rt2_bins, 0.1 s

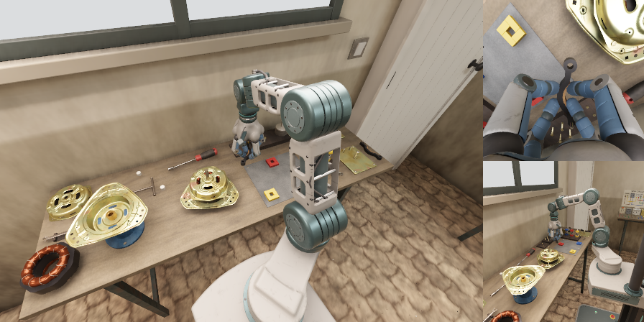R 497 -184 968, -2 -3 -100, 100 1 -2, 21, tips 0 -21 156, 20 0 155, 0 19 155, -21 0 156. Base. Camera 10 124 1531, 60 -34 -73, -49 -87 0

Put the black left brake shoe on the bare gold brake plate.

0 123 116 129 129 128 118 245 128 128 128 128 128 128 128 128 128 128 128 128 128 128 128
